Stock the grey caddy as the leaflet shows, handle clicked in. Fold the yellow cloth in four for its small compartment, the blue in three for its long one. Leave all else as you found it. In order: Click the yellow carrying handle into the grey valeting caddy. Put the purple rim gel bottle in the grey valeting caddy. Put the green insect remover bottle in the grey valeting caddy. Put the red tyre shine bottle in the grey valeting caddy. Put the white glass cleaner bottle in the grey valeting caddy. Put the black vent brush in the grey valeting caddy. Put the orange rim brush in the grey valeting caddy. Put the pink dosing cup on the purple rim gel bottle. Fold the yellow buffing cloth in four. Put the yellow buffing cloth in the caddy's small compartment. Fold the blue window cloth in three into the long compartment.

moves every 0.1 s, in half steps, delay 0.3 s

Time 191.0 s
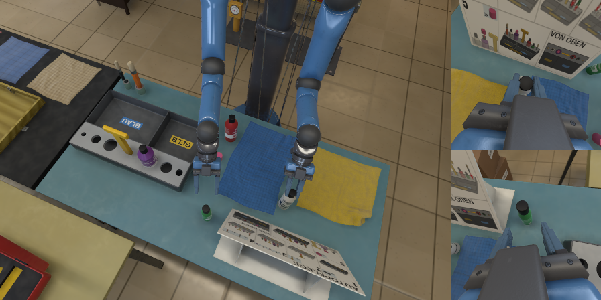C563 R489740328497575434400500504061e494705447 L566738326486574435402500522027e592718439

R499506459
R499504470
R500502484
hold
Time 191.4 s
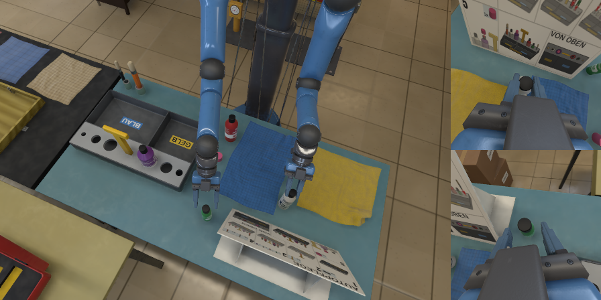C563 R489744316497575434400500504061e493696435 L566738326486574435402500522027e592718439

hold
R500498500500500500460
R500500500500500500460
R500500500500500500460
hold
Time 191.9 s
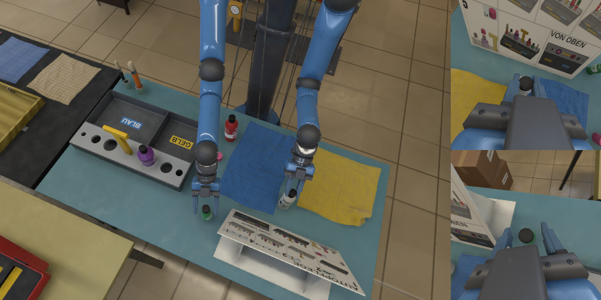C563 R488745312497575434400500504061e493692430 L566738326486574435402500522027e592718439

hold
R500500500500500500460
R500500500500500500464
hold
hold
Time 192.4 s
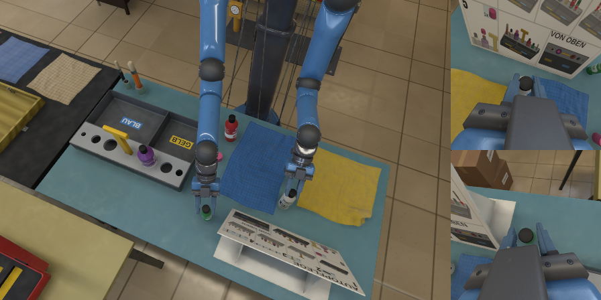C563 R488745312497575434400500504036e493692430 L566738326486574435402500522027e592718439

hold
hold
hold
R499482502
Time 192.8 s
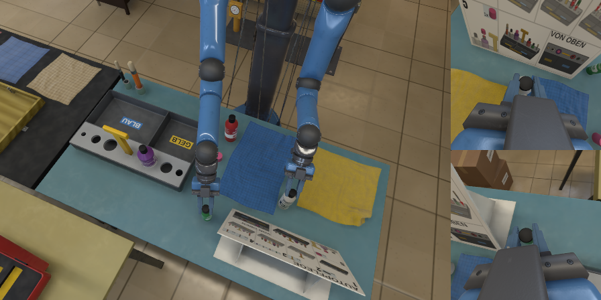C563 R488745312497575434400500504027e493692430 L566738326486574435402500522027e592718439

R495462509
R483452535504504498500
R472448563505506497500
R464448578508508497500
R460450585508508497500
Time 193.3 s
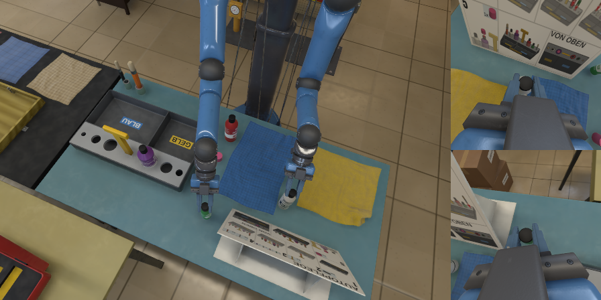C563 R487739314497575434400500505027e493693432 L566738326486574435402500522027e592718439

R456456587508508497500
R452462585507508498500
R448466584506508500500
R443472583504508498500
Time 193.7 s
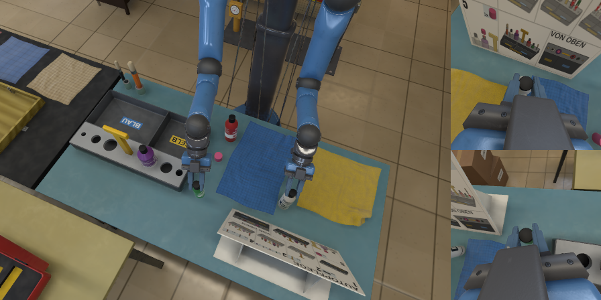C563 R478727334495580440401503511027e490704445 L566738326486574435402500522027e592718439

R437480581501506498500
R432486581499506502500
R428492580497506503500
R426496576497506503500
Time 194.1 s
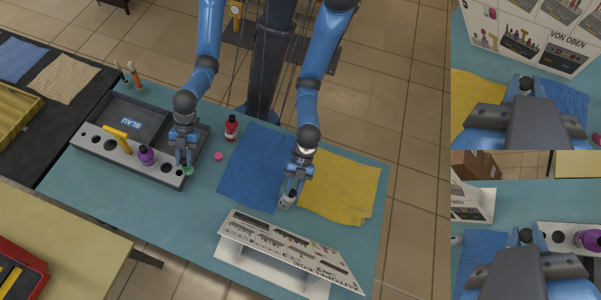C563 R467721351493581442401504516027e487708453 L566738326486574435402500522027e592718439

R426496576496506502500
R426496576496506502500
R426496576497506503500
R424498575497506503500
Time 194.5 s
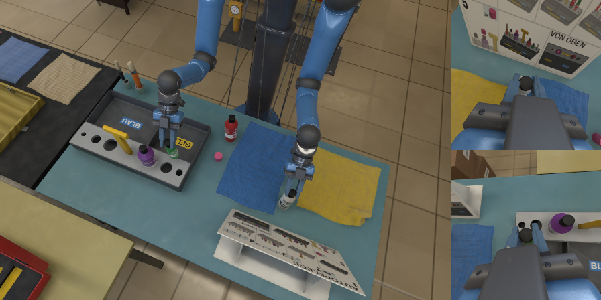C563 R451719368490580440402502520027e484713465 L566738326486574435402500522027e592718439

R423498570496506502500
R416498562496506502500
R408504550497506503500
R402506536497506503500
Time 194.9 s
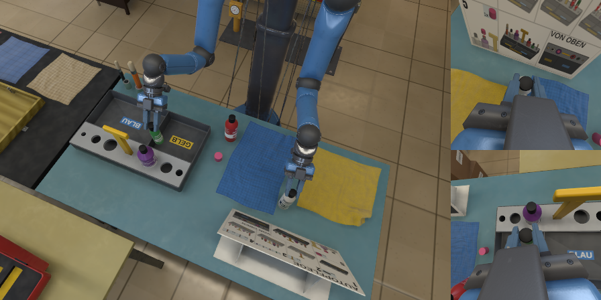C563 R432719387486577438403502525027e482716477 L566738326486574435402500522027e592718439

R398508520499506502500
R397510506499506502500
R402512494499506502500
R413512488500506503500
